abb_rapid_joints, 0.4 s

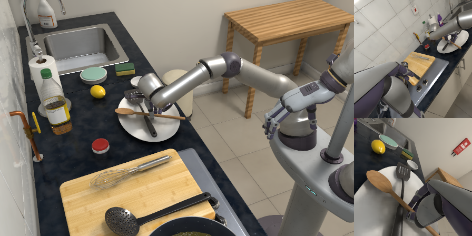R joints -1 49 60 -51 95 127, 579 -423 942, -1 0 -100, -45 -89 0, 7, tips 17 40 137, 24 64 138, 5 62 138, -13 60 134. L joints -46 -1 96 -30 66 26, 381 119 1219, 0 0 -100, -93 37 0, 106, tips 17 12 136, 28 -115 137, 6 -116 138, -18 -116 134. Camera 943 616 1810, -32 -71 -63, -91 42 -1
T_ROB_R: MoveAbsJ [-0.9,49.4,59.9,-50.9,95.0,127.5], vmax, fine, tool0;
T_ROB_R: g_MoveTo 7.0;
T_ROB_R: Set_thumb [16.9,39.5,136.6];
T_ROB_R: Set_index [23.5,63.8,138.1];
T_ROB_R: Set_middle [5.5,62.3,137.9];
T_ROB_R: Set_ring [-12.6,59.8,133.9];
T_ROB_L: MoveAbsJ [-46.1,-1.1,95.7,-29.5,66.0,26.1], vmax, fine, tool0;
T_ROB_L: g_MoveTo 105.6;
T_ROB_L: Set_thumb [16.6,12.1,135.8];
T_ROB_L: Set_index [28.4,-114.9,137.3];
T_ROB_L: Set_middle [5.5,-115.6,137.8];
T_ROB_L: Set_ring [-17.6,-116.0,133.8];

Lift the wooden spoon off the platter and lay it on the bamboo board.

T_ROB_R: MoveAbsJ [-1.2,48.7,59.6,-50.9,95.9,126.9], vmax, fine, tool0;
T_ROB_R: g_MoveTo 0.0;
T_ROB_R: Set_thumb [17.9,59.5,129.6];
T_ROB_R: Set_index [22.5,51.8,133.1];
T_ROB_R: Set_middle [5.5,56.8,135.4];
T_ROB_R: Set_ring [-12.6,56.8,132.9];
